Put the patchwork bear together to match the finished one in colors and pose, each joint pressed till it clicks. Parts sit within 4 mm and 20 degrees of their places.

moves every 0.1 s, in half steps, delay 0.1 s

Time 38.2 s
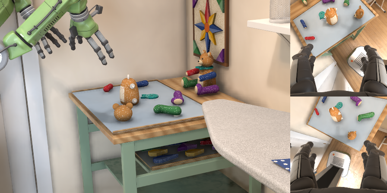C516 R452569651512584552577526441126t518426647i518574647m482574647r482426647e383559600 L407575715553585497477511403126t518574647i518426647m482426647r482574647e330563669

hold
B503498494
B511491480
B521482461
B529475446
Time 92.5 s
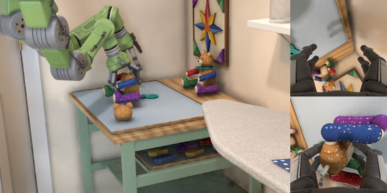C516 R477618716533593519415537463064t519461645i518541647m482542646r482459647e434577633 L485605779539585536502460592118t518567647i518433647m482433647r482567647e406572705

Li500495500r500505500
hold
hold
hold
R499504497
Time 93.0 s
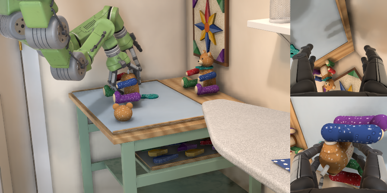C516 R477618716533593519415537463064t519461645i518541647m482542646r482459647e434577633 L485605779538585536502460592126t518574647i518426647m482426647r482574647e406572705

R499514497500502500500t500525494i500460488m500460489r500539488
R499522497t500509499i500485499m500486499r500514499
R497522497t500499500i500501500m500501500r500499500
R499518497i500501500m500501500r500499500
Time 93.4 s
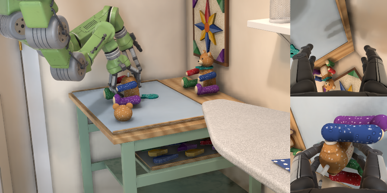C516 R478621716533593518414537464066t519461646i518543647m482543647r482459647e434577633 L485605779538585536502460592126t518574647i518426647m482426647r482574647e406572705

R499510497t500498500i500501500m500501500r500498500
R499502497t500498500i500501500m500501500r500498500
Rt499493500i500504500m500505500r500495500
Rt499487501i500510500m500511500r500489500
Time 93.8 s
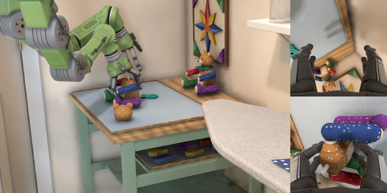C516 R477623716533593518414537464071t519458646i518545647m482546647r482456647e433578632 L485605779539585536502460592126t518574647i518426647m482426647r482574647e406572705

R499500497t499490501i500508500m500508500
Rt500495501i500504500m500503500r500496500
Rm500499500 L499496497
Rt500501500
hold
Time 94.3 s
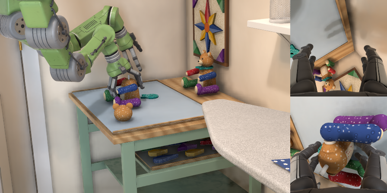C516 R477624716533593518414537464089t519447647i518552647m482553647r482447647e433578632 L485605779539585536502460592126t518574647i518426647m482426647r482574647e406572705

Rm500499500
hold
Lt500497500i500503500m500503500r500497500
R495490496 L500500494499500502500t500492500i500509500m500508500r500491500
R492478493 L502502488497500503500t500489500i500512500m500511500r500489500
R484460491 L507504479496500505500t500490499i500511499m500510499r500489499
R479442487 L509506471494500506500t500492499i500511499m500510499r500490499
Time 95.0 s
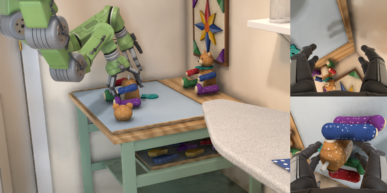C516 R476621716533593518414537464088t518448647i518552647m482552647r482448647e433578632 L485605778537586535502461592112t518564647i518436647m482436647r482564647e407572705

R476428478502502501500 L513510466491500508500t500494500i500511500m500510500r500489500
R477424466499504502500t500497500i500503500m500503500r500497500 L514512462491500510500t500495500i500513500m500512500r500488500
R482426444498510506500 L515514461490500512500t500494500i500513499m500512500r500487500
R487436422497516510500 L515512461490500512500t500493500i500512494m500511497r500488496
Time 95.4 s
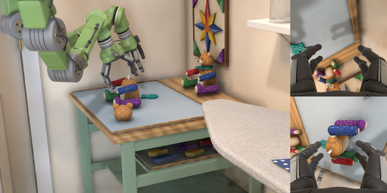C516 R472607711533593518414537466091t518447647i518553647m482553647r482447647e432578631 L488608771532590530505467594090t518556647i518450646m482449647r482551647e409571705

R493458397496522513500 L515512461490500512500t500492500i500513488m500512491r500488490
R498478380495526515500 L515512459490500512500t500491500i500507491m500513486r500489486
R501504372493528517500 L515514459490500512500t500491496i500504493m500505493r500496493
R503526373493528517500 L515514461490500512500t500491492i500502495m500504493r500497494
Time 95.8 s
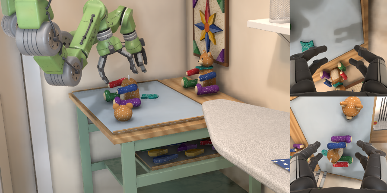C516 R471599689526596512406528479094t518445647i518555647m482555647r482445647e431579622 L491611763524594523507474596066t518546647i518465636m482465636r482535635e413569705

R504546388491526514500 L514514462489500509500t500491489m500501497
R504556407493522510500 L515514461489500509500t500495493
R502554434494516506500 L515514461490500512500t500496494
R503544457496510505500 L515514461490500512500t500497496i500501500
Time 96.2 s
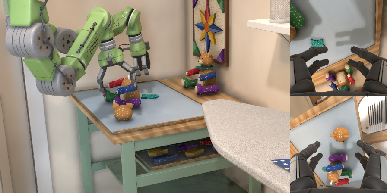C516 R471608668519598505402519494094t518445647i518555647m482555647r482445647e428582607 L494614755517597516508482598053t518536636i518467632m482467632r482533632e418567705

R502526480 L515514461488500511500t500497501i500506498m500506498r500494498
R501510492 L514514462491500510500t500501502i500501500m500500499r500500501
R499502497 L514514462490500512500t500499500i500501500m500501500r500499500
L512514462490500512500t500499496i500497501m500497501r500503501
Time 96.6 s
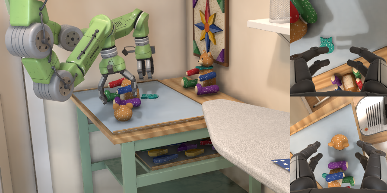C516 R472613664517598503402517497094t518445647i518555647m482555647r482445647e426585602 L497618748509599510509490599049t518534636i518470631m482469631r482531632e423565705

L514514462489500509500
L513520464491500510500t500500498
L509522471491500508500
L505520478494502505500
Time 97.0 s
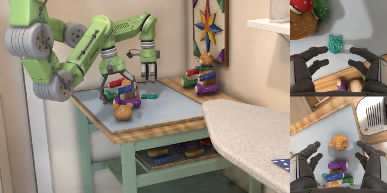C516 R472613664517598503402518497094t518445647i518555647m482555647r482445647e426585602 L500622740501600502510498599050t518533632i518467632m482467632r482533632e429562705

L502516488497500501500
L502510494
L501504498500500500500
hold
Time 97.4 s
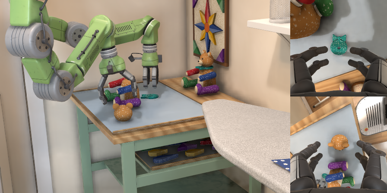C516 R472613664517598503402518497094t518445647i518555647m482555647r482445647e426585602 L501625738500600500510500600050t518533632i518467632m482467632r482533632e430562705

L499498497
hold
L499500497
L498510499
L496522499
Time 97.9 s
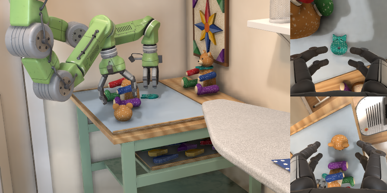C516 R472613664517598503402518497094t518445647i518555647m482555647r482445647e426585602 L501626738500600500510500599050t518533632i518467632m482467632r482533632e431562705

L496538499
L498548499498502499500
L498544499
L498530499
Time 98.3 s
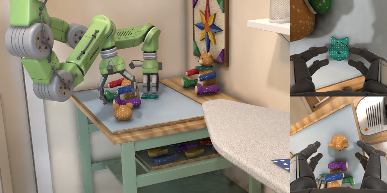C516 R472613664517598503402518497094t518445647i518555647m482555647r482445647e426585602 L500634738499600499511501599050t518533632i518467632m482467632r482533632e431564705

L498516499
Lt500497499i500503499m500503499r500497499
Lt500495499i500505499m500505499r500495499
hold
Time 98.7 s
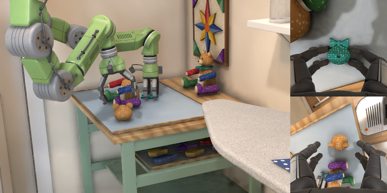C516 R472613664517598503402518497094t518445647i518555647m482555647r482445647e426585602 L500637738500600499511501599047t518532631i518468631m482468632r482532631e431565706

Lt500502501i500500499m500499500r500501500
Lt500498499i500505498m500505498r500496498
L498500499t500494497i500511495m500511495r500490495
Lt500490495i500515494m500515493r500484493
Lt500491496r500486494
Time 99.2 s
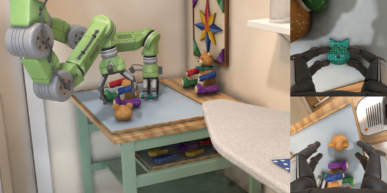C516 R472613664517598503402518497094t518445647i518555647m482555647r482445647e426585602 L500637738500600499511501599044t518530631i518471630m482471630r482530630e431565706

Lm500513495r500486495
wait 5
L498500499
hold
hold
R498508499 L498492499
R500518500 L498480499
R502534501 L495460494500496500500
R504548499t500505500i500499500m500498500r500501500 L489440488500492500500
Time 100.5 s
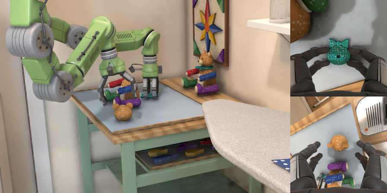C516 R472615664517598503402517497094t518445647i518555647m482555647r482445647e426586602 L500636739500600499511501599044t518530631i518471630m482471630r482530630e431565706

R504556499t500507500i500496500m500496500r500503500 L478420478500488500500
R504554499t500506500m500496500 L465404470500482500500
R503542499t500502500i500496500m500496500r500503500 L454396458500474500500
R503528499i500496500m500496500r500503500 L445398449499466502500
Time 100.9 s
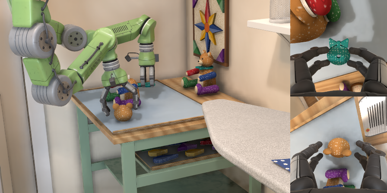C516 R473626665517598502402517497085t518451647i518552647m482552647r482447647e425588600 L496621735501600500503500600044t518530631i518471630m482471630r482530630e426564703

R501514498i500496500m500495500r500503500 L435412442499462502500
R501504498t500501500i500496500m500495500r500504500 L431432438499460502500
Rt500502500i500496500m500495500e500502500 L438464443497464503500e446488470
Rt500503500i500496500m500495500r500504500 L451490455497470503500e457492476
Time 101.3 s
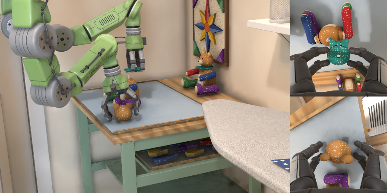C516 R474630665517598503402517497081t518451647i518548647m482547647r482450647e425589599 L484603724502600501477500597044t518530631i518471630m482471630r482530630e415563696

Rt500503500i500496500m500495500r500504500 L469510471499480504500e471500485
Rt500503500i500496500m500495500r500504500 L484516484499490502500
Ri500496500m500495500r500504500 L494514494
Rt500503500i500496500m500495500r500504500
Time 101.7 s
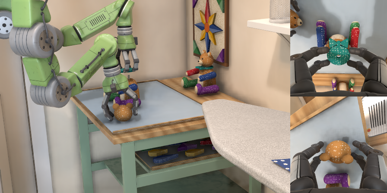C516 R474630665517598503402517497073t518455647i518544647m482542647r482455647e425589599 L477603718500600500463500593044t518530631i518471630m482471630r482530630e408563692

Rt500504500i500495500m500495500r500504500
Rt500505500i500495500m500495500r500505500
Rt500505500i500495500m500495500r500505500
Rt500505500i500495500m500495500r500505500
